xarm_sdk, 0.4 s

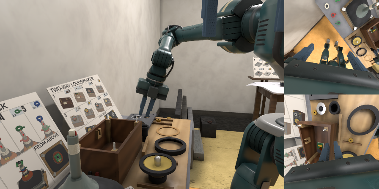R 354 -336 178, 25 -17 -95, -90 31 -30, 16. L 401 114 444, 0 0 -100, 0 -100 0, 110. Base. Camera 630 328 417, -36 -90 -23, -93 38 -1
right.set_servo_cartesian([353.7, -336.1, 177.8, -162.8, -4.3, -110.3])
right.set_gripper_position(120)
left.set_servo_cartesian([401.3, 113.5, 444.4, 180.0, 0.0, 0.1])
left.set_gripper_position(850)
base.move(0.0, 0.0, 0.0)

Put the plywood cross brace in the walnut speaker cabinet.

right.set_servo_cartesian([354.5, -324.8, 146.3, -159.0, 0.2, -121.4])
right.set_gripper_position(185)
